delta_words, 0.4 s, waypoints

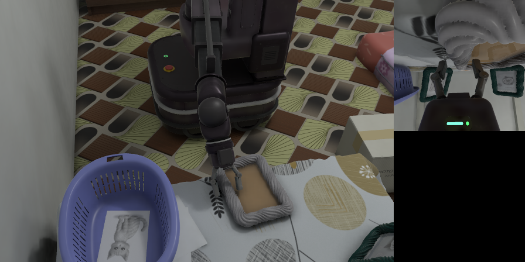R 78 750 565, 20 76 -62, 95 0 31, 48. Camera 773, 0 70 72, 100 0 0

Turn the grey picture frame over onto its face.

R up 16 tipnear 6 tipright 2
